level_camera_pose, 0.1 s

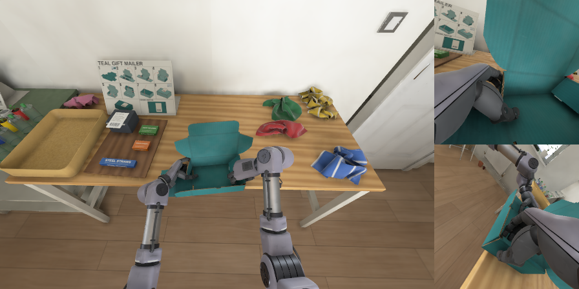R 97 663 325, -5 98 17, -100 -3 -7, 31, tips 15 22 124, 22 69 125, 5 68 125, -11 41 61, -27 38 55. L -105 691 393, 77 59 23, 14 20 -97, 51, tips 20 -17 124, 24 -87 125, 5 -79 125, -11 -40 64, -27 -38 58. Base. Head 0 52. Camera 1529, 0 79 62, 100 0 0
R524666331495598517400497493031t500500500i500500500m500500500r500500500l500500500 L474673348577559523514520403051t500500500i500500500m500500500r500500500l500500500 B500500500 E500500

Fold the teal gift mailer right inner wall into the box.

R524666331495598517400497493030t500502500m500501500r500500503l500500502 L474674347577559523513520403058t496508500m500503500r500500499
